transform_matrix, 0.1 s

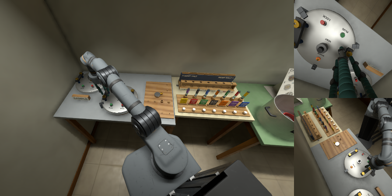R 702 137 144, -4 -6 -100, -67 74 -1, 46. Base. Head -28 51. Camera 7 134 832, 55 -30 -78, -47 -88 0
matrix: -0.741 -0.671 -0.040 0.702 -0.669 0.741 -0.055 0.137 0.067 -0.014 -0.998 0.144; gripper: 0.046
base: 0.000 0.000 0.000
head: -0.490 0.893

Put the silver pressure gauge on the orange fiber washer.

matrix: -0.684 -0.722 -0.101 0.686 -0.710 0.692 -0.132 0.087 0.166 -0.019 -0.986 0.153; gripper: 0.052
